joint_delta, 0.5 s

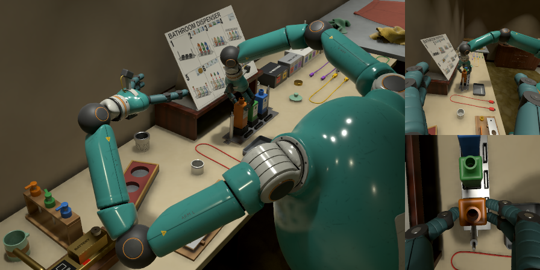R joints 116 42 -111 69 -82 78 33, 612 -213 133, 9 -35 -93, -97 -26 0, 37, tips 0 -27 145, 12 27 146, -12 27 146. L joints 31 62 26 110 -48 71 -125, 427 258 422, 28 -96 -7, -96 -29 5, 126, tips 0 75 145, 12 -74 147, -12 -74 147. Torso joints 450. Base. Camera -485 842 969, 66 -52 -54, -62 -78 0

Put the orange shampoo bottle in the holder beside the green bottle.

R476489496493487479509485t500515496i500488497m500488497 B500500500
